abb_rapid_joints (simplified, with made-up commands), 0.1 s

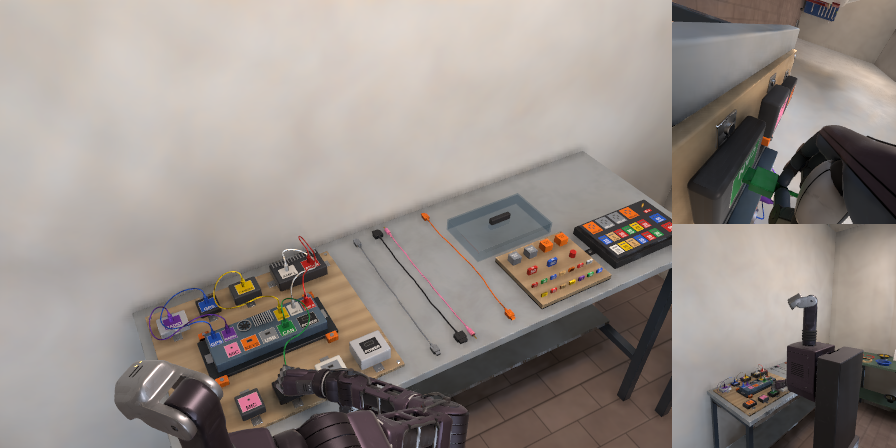R joints 10 55 -41 94 -19 15 -7, 498 -207 69, 92 5 -40, -2 100 8, 0, tips 12 31 91, 16 45 93, 5 38 52, -8 36 47, -18 35 43. Torso joints 771. Base. Camera -395 -20 1311, 71 -27 -65, -40 -91 -6
MoveAbsJ [9.9,54.8,-41.2,93.5,-18.7,14.7,-6.8], v10, fine, tool0;
g_MoveTo 0.0;
Set_thumb [12.4,30.6,91.1];
Set_index [15.6,44.6,92.5];
Set_middle [5.2,38.1,52.3];
Set_ring [-8.3,36.3,46.6];
Set_little [-18.4,35.4,42.6];
Set_torso [771.4];
Set_base [0.0,0.0,0.0];

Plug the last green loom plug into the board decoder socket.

MoveAbsJ [8.0,53.0,-38.6,91.2,-17.9,18.0,-8.2], v150, fine, tool0;
g_MoveTo 0.1;
Set_thumb [15.8,43.6,83.7];
Set_index [18.6,31.8,84.4];
Set_middle [5.2,37.8,52.6];
Set_ring [-8.4,36.4,46.3];
Set_little [-18.0,35.0,42.6];
Set_base [0.0,-0.1,0.0];
